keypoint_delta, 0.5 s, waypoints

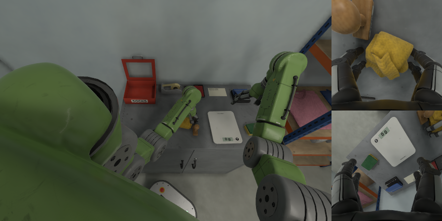R 398 565 381, 0 100 0, -79 0 61, 126, tips 18 -74 147, 18 74 147, -18 74 147, -18 -74 147. L 123 792 436, 0 100 -1, -99 -1 -16, 97, tips 18 55 146, 18 -57 147, -18 -58 147, -18 59 147. Base. Head 38 57. Camera 809, 0 84 54, 100 0 0

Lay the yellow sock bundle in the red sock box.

R500500500 L500500500531500505468499494t500489500i500523500m500523500r500478500 B500500500 E500499
